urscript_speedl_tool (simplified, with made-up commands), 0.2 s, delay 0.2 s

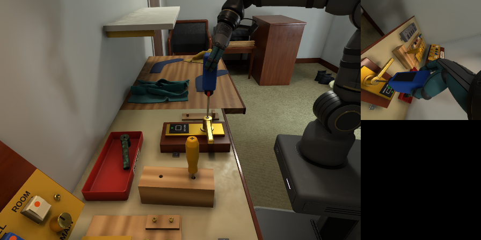R 83 197 614, -40 91 12, -28 1 -96, 35, tips 10 13 104, 20 61 105, 5 62 105. Base. Camera 487, -2 53 84, 100 3 0

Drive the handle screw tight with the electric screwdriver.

speedl(in_tool([0.000, 0.003, 0.002, 0.00, 0.00, 0.00]), a=5)
rq_move(191)
set_thumb([0.010, 0.001, -0.002])
set_index([0.000, 0.000, 0.000])
set_middle([0.000, 0.000, 0.000])
set_base([0.000, 0.000, 0.00])
